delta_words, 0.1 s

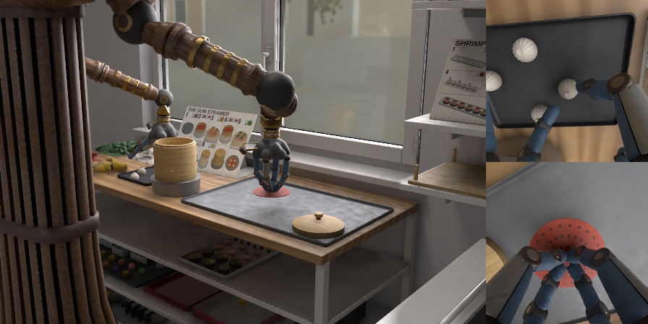R 98 576 1905, 0 100 0, 36 0 93, 8, tips 0 -13 179, 13 0 179, 0 14 179, -15 0 179. L -357 610 2408, -4 100 0, 1 0 100, 44, tips 0 32 179, 146 0 158, 0 -31 179, -144 0 160. Base. Camera 670, 0 25 97, 100 0 0

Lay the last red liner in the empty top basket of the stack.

R left 36 up 32 away 26 tipaway 0 close 8t500505497i493500496m500492496r509500495 L right 0 close 1t500500500i500500500m500500500r497500497 B500500500
